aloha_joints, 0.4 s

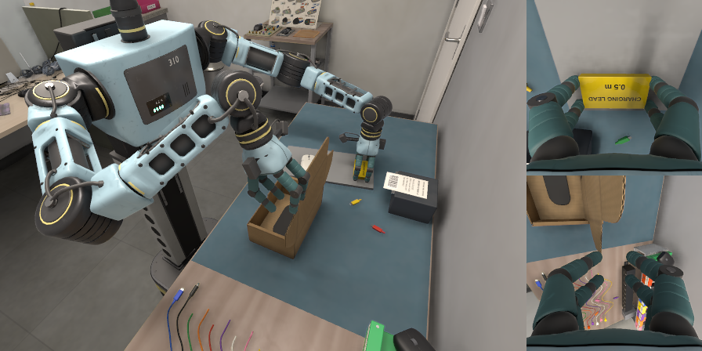R joints 73 31 -56 102 60 -104 51, 542 -114 1071, 38 4 -93, 92 10 38, 30, tips 19 -23 131, 19 23 131, -19 24 131, -19 -23 131. L joints 60 38 -63 55 67 -83 -61, 578 342 825, 0 0 -100, -28 96 0, 84, tips 19 51 131, 19 -50 131, -19 -50 131, -19 51 131. Torso joints 712. Base. Camera 727 -430 1467, -44 60 -67, 83 55 -6
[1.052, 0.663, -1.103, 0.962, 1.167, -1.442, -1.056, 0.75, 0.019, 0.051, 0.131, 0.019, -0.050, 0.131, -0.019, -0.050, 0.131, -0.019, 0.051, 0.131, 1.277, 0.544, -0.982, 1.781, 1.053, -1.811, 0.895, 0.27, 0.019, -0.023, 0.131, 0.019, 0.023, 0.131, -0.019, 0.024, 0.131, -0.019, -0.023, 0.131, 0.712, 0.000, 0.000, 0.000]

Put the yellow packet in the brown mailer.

[1.052, 0.800, -1.082, 1.282, 1.204, -1.559, -0.900, 0.62, 0.019, 0.043, 0.132, 0.019, -0.036, 0.132, -0.019, -0.036, 0.132, -0.019, 0.037, 0.132, 1.277, 0.545, -0.982, 1.783, 1.053, -1.811, 0.896, 0.27, 0.019, -0.023, 0.132, 0.019, 0.023, 0.131, -0.019, 0.023, 0.131, -0.019, -0.023, 0.131, 0.712, 0.000, 0.000, 0.000]
